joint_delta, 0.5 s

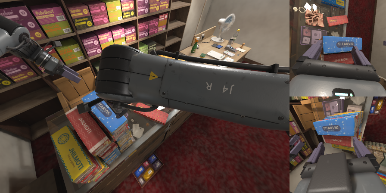R joints 124 -2 -99 89 -57 16 -135, 463 189 522, 26 39 -88, -49 -74 -47, 94. L joints 124 45 -135 51 -72 64 -118, 606 434 514, 19 -57 -80, -66 -68 32, 94. Torso joints 575. Base. Camera 236 13 884, 63 11 -77, 17 -99 0

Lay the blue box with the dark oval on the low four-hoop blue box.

R500499498499502500500500 L503501494504509502508500 T449 B500500500
